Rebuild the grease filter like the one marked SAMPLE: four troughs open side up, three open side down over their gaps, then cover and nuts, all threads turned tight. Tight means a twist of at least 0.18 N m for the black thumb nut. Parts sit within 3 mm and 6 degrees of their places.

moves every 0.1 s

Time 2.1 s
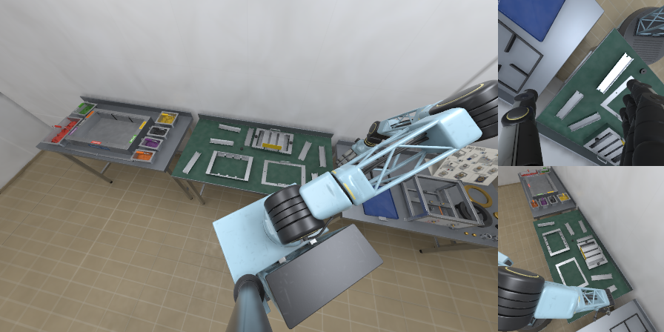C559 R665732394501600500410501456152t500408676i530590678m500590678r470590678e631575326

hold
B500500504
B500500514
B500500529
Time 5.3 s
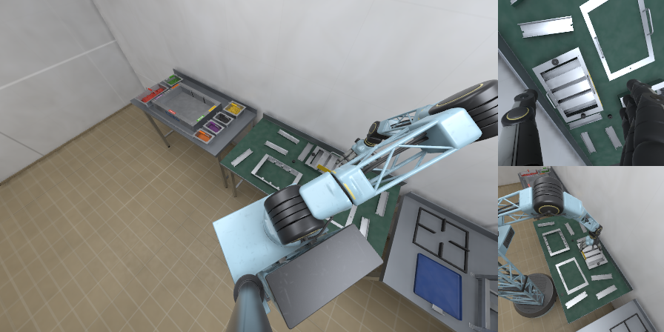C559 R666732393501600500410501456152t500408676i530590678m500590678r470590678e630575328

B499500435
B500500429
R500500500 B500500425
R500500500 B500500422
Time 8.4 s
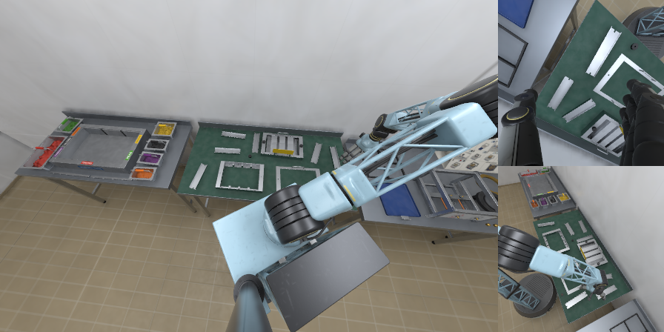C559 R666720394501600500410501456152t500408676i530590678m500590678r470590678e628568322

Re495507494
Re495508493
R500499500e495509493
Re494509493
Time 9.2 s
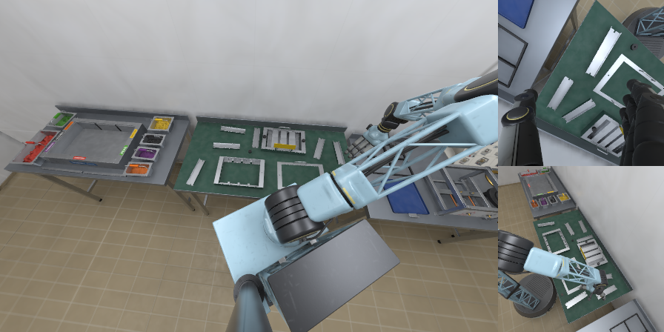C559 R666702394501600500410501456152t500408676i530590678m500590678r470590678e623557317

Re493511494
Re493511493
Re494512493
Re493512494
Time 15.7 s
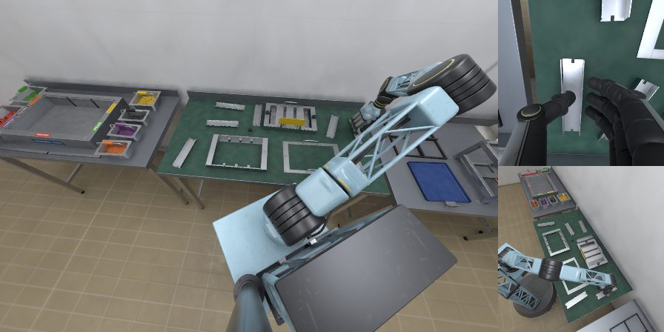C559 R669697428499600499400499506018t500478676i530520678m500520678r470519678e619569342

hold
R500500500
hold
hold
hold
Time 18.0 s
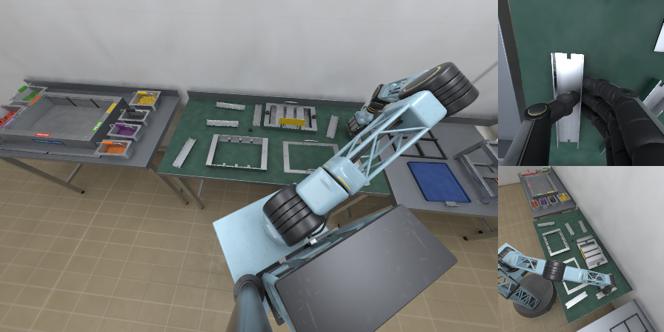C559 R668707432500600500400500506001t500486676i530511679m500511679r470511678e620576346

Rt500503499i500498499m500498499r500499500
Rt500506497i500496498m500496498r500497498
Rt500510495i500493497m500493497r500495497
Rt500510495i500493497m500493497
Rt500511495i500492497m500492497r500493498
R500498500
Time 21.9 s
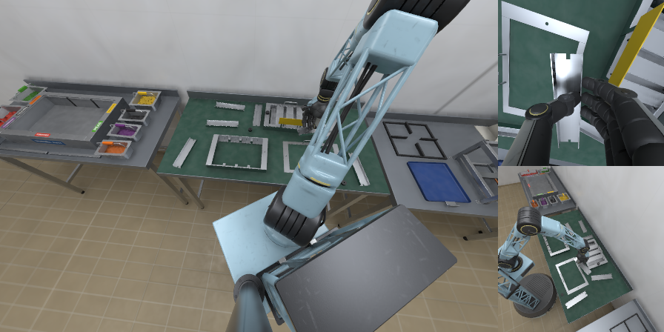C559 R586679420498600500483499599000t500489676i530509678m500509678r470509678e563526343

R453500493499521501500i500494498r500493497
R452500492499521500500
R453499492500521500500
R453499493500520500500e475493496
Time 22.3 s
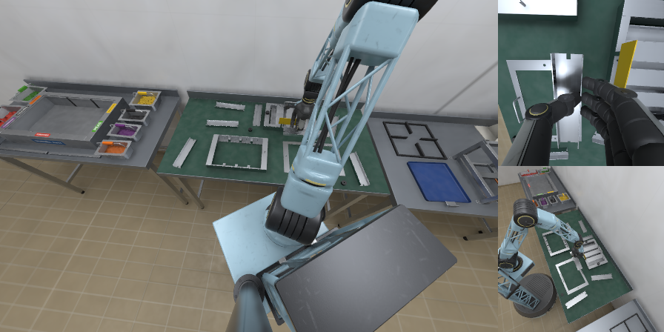C559 R564679417498600501516500599000t500489676i530509678m500509678r470509678e551522343

R453500493499520501500e476494497
R453500493499520501500e474494497
R452499493500521501500
R452499492500521500500
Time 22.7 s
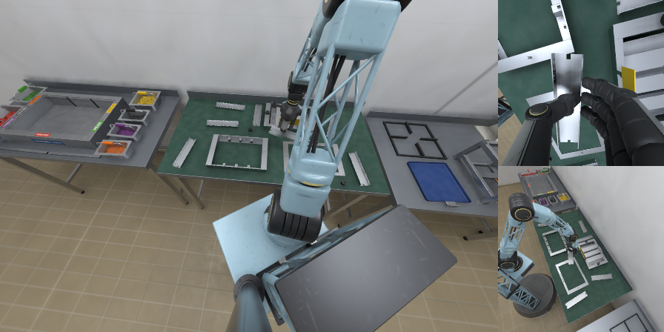C559 R548679415497600501540500592000t500489676i530509678m500509678r470509678e540520341

R453499493500521500500
R452500492500520501500
R453500493500520501500
R453499493500521500500
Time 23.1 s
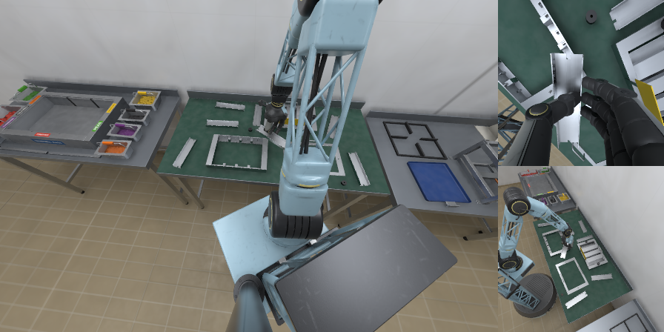C559 R526679412497600503567500574000t500489676i530509678m500509678r470509678e529518340

R453500493500521500500
R452500492500521500500
R453500492500520501500
R453499493500520500500
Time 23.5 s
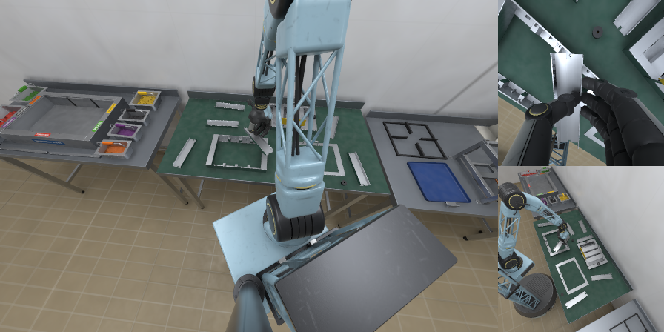C559 R507679409498600504586500552000t500489676i530509678m500509678r470509678e516517337

R452500493500521500500
R452500493500521500500
R453501493500521500500
R454502494500520500500
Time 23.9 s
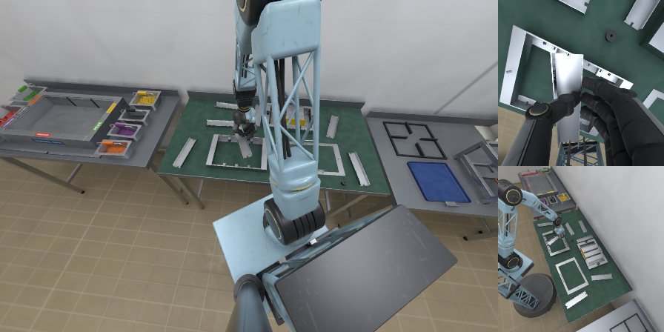C559 R488679407499600504597500525000t500489676i530509678m500509678r470509678e504518335

R454506493500520501500
R456512493500520501500
R463515494500518500500e471511503
R470516496500515500500e475511505
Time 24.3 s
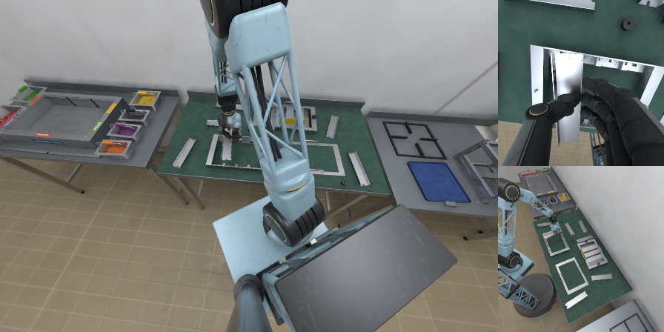C559 R471683404500600505600500498000t500489676i530509678m500509678r470509678e491521334

R479514497501510500500e481509505
R485512498
R489508498500502500500
R492505499
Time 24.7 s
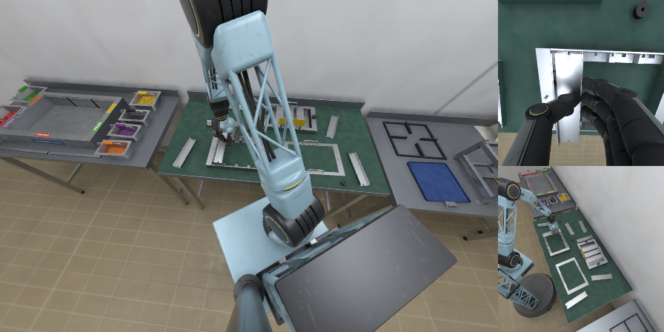C559 R463689403501600505599500489000t500489676i530509678m500509678r470509678e484525336

R496502500500500501500
hold
hold
hold
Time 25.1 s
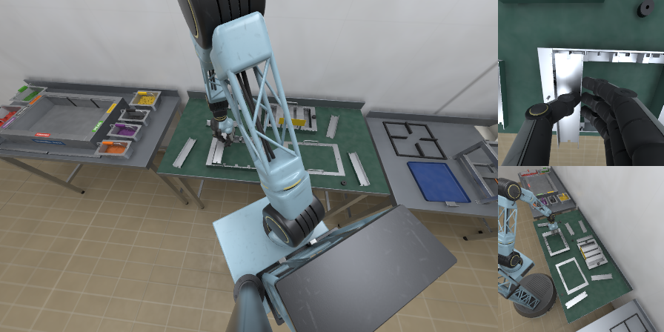C559 R462689403500600505599501488000t500489676i530509678m500509678r470509678e484525337

hold
R500506502
R499513505500499500500
R498517506
R497514506501499500500
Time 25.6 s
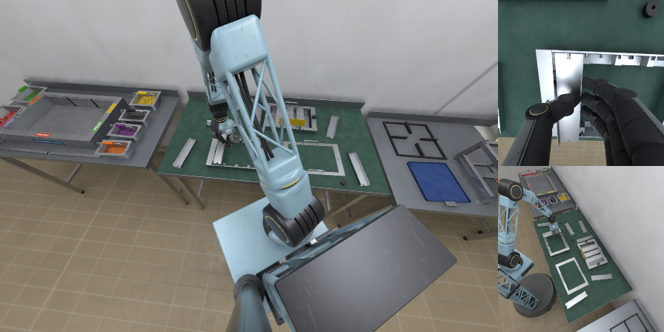C559 R462693405500600505599501489000t500489676i530509678m500509678r470509678e482528340

R499511502
R499508500
R500506498
R500504497
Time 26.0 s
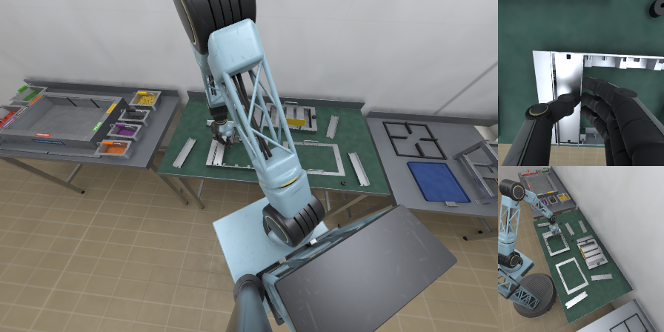C559 R461697406500600506599501490000t500489676i530509678m500509678r470509678e481530342

R500504497499500501500
R500506499498500501500
R500508501497500500500
R500509502497500500500
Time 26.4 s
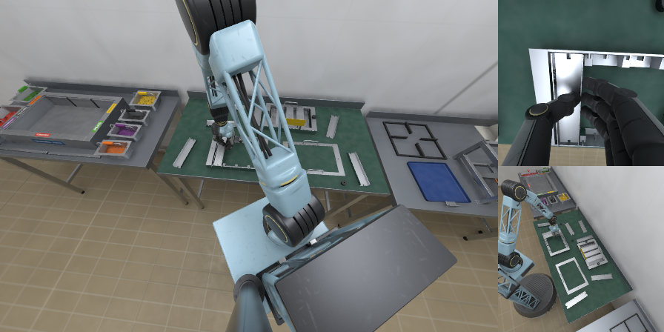C559 R461700405500600504599501490000t500489676i530509678m500509678r470509678e481532345

R500509502
R501509502498500501500
R500509500
R500509500
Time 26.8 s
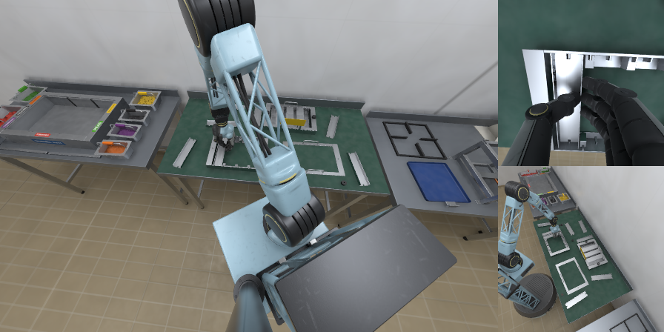C559 R461703406499600501599501490000t500489676i530509678m500509678r470509678e481534349

R500509500
R500507500
R500504500
hold
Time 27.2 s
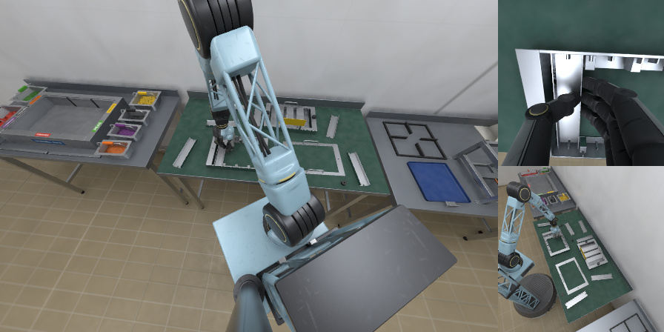C559 R461706405499600501599501490000t500489676i530509678m500509678r470509678e480536351

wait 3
Rt500506498i500497499m500497499r500497499
Rt500501500i500499500m500499500r500499500
Rt500499500i500501500m500501500r500501500
hold
Rt500499500i500501500m500501500r500501500
Ri500501500m500501500r500501500
Rt500495500i500506500m500506500r500505500
Rt500490499i500509499m500509499r500508499
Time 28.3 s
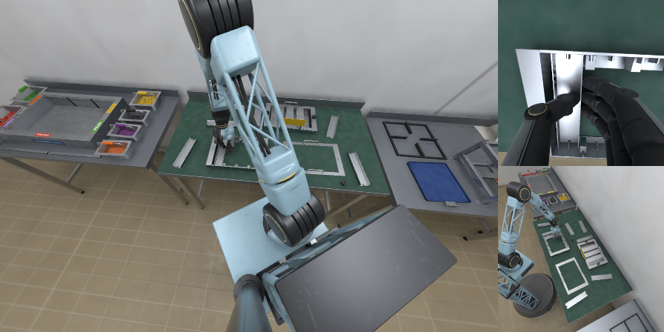C559 R461706406499600501599501490003t500486676i530512679m500512679r470512678e480536351

Rt500488499r500508500
Rt500489499r500505500
Rt500497500
Rt500502500
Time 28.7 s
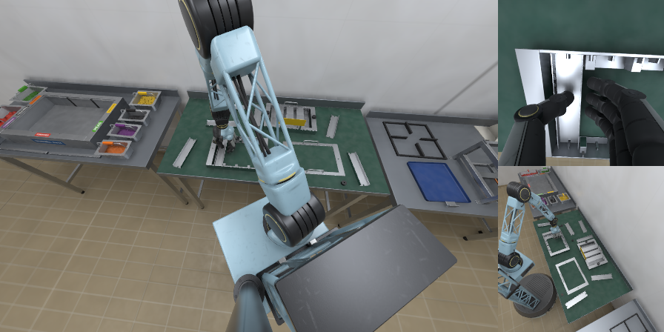C559 R461706405499600501599501490021t500475675i530519678m500519678r470519678e480536351

hold
R500499500
R500497500
R500494500
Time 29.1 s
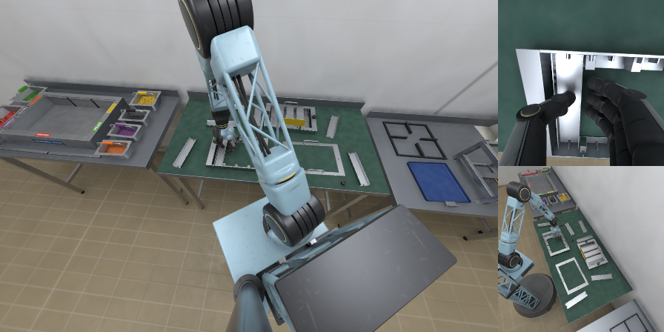C559 R461706405499600501599501490018t500478675i530519678m500520678r470519678e480536350

R500489500
R500482500
R505476500500497499500
R512473502500493499500
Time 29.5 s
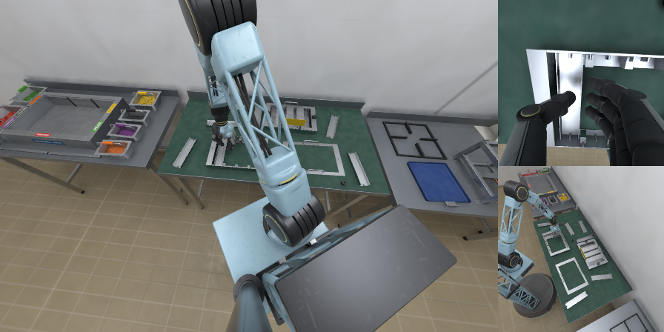C559 R462700405499600501600501491018t500478675i530519678m500520678r470519678e482532346

R520471505500488500500
R526468507500483500500
R531466508500480500500
R532466507500479500500e538482489
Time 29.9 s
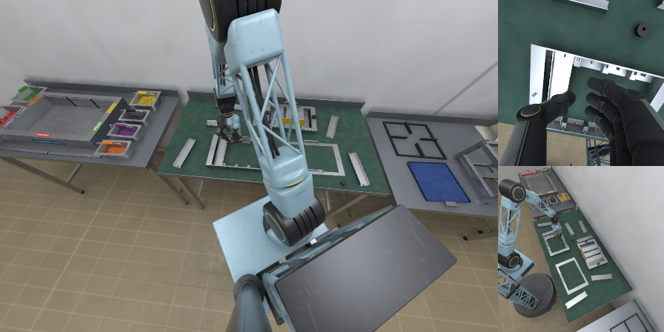C559 R470689407499600502600501509018t500478675i530519678m500520678r470519678e493524341

R534468508499479500500
R536471508499479500500
R539475509500479500500
R542482510500480500500
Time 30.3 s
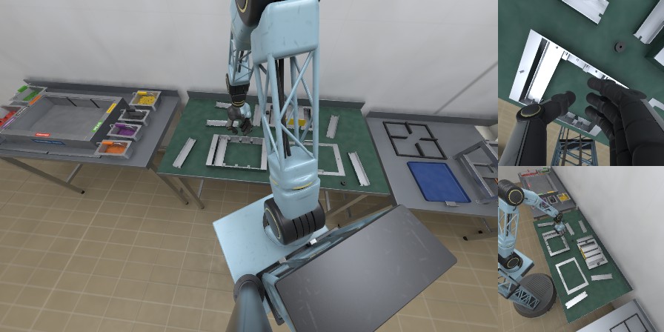C559 R486675411499600501591501541018t500478675i530519678m500520678r470519678e507518337

R546488511500480500500
R546493511499480500500
R546497511500479500500
R546499511500479499500
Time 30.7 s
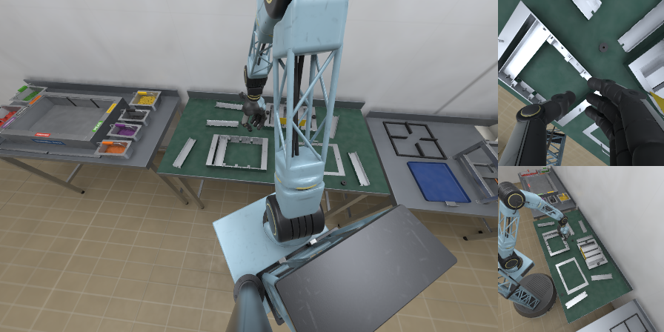C559 R502671414498600500579501562018t500478675i530519678m500520678r470519678e517517337

R547500511500479499500
R547500511500480500500
R547500511500479500500
R546500511500479500500
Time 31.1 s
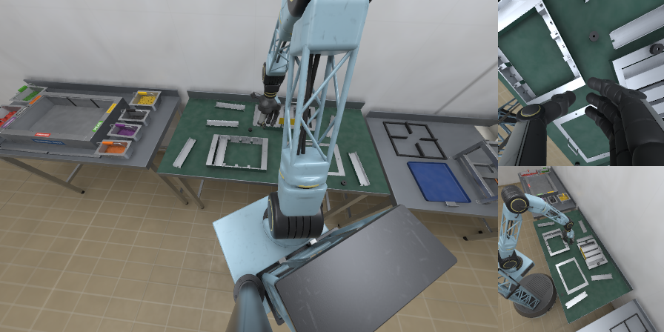C559 R523672419499600500555501584018t500478675i530519678m500520678r470519678e527518340

R546500511500479500500
R546500511500480500500
R547500511500480499500
R547500511501479499500
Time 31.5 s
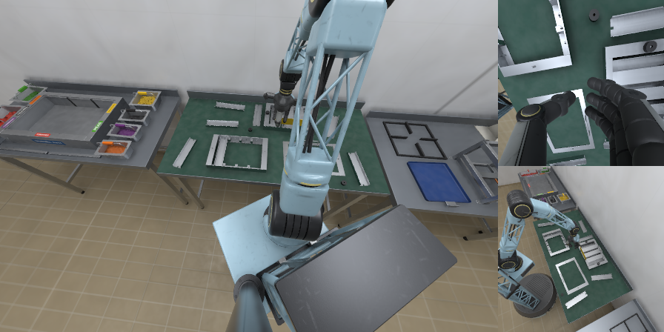C559 R542672423499600499529501596018t500478675i530519678m500520678r470519678e537520342

R546499511501479500500e530506504
R547500511500479500500
R547500511500480500500
R546500511500479500500
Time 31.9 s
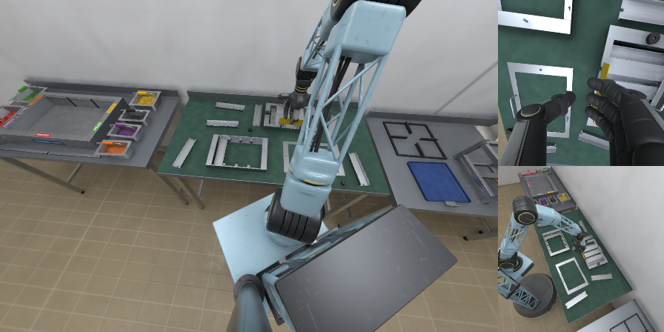C559 R560671427499600499500501600018t500478675i530519678m500520678r470519678e548523344

R546499510501479500500
R547500511501479500500
R546500511501480499500
R546501511500480499500
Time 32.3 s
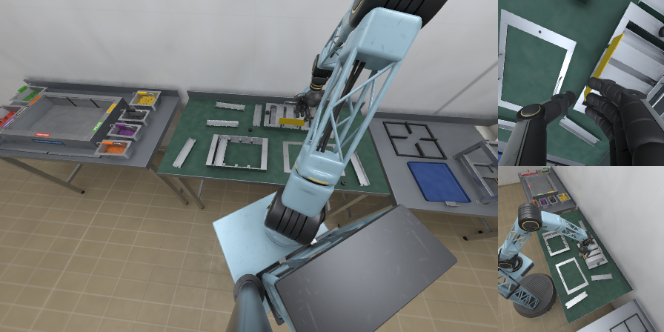C559 R577671431499600500474500597018t500478675i530519678m500520678r470519678e560527346

R546502511500480500500
R546507511501479500500
R545512510501479500500
R541518509501479500500
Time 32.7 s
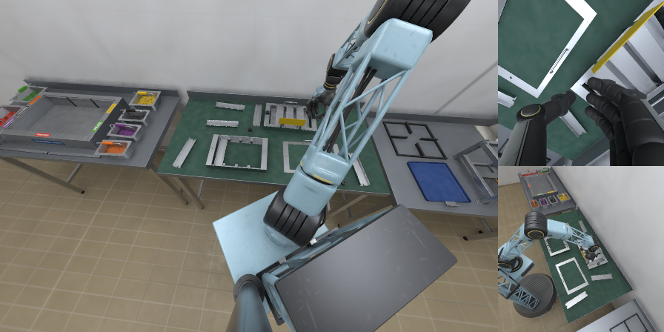C559 R597674436500600500445500583018t500478675i530519678m500520678r470519678e571533349

R539524509501480500500
R538528510501480499500e534527509
R537528509501480499500e534529509
R537528509501479500500e532529508
